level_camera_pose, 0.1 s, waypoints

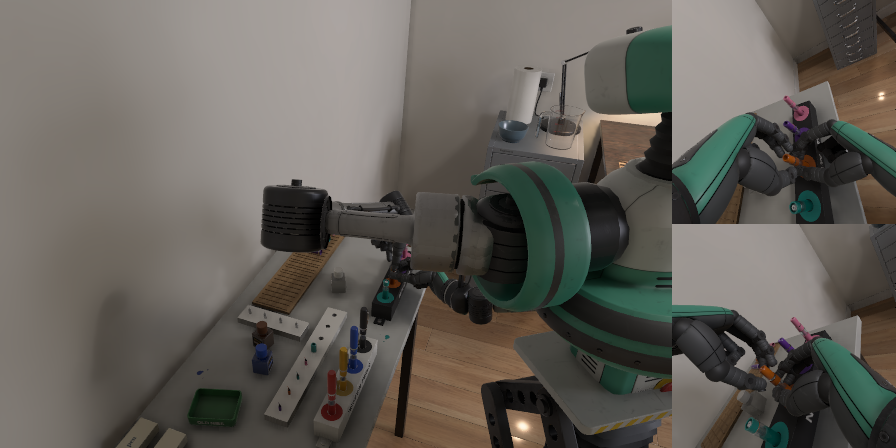R 143 766 988, -95 21 22, 23 -1 97, 7, tips 15 36 124, 23 58 125, 4 58 125, -11 43 56, -22 42 51. L 137 729 987, 1 100 -2, 1 -2 -100, 20, tips 15 -29 124, 23 -64 125, 6 -64 126, -10 -40 66, -22 -39 60. Base. Camera 840, 0 54 84, 100 0 0
R536692497405521522523499597007t500500500i500500500m500500500r500500500l500500500 L534682497501600498501498400020t500500500i500500500m500500500r500500500l500500500 B500500500

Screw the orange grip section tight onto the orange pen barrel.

R536692497405521522523499597000t502525489i499489496m500485492 L535682497501600499563499423020i500499500r500499499
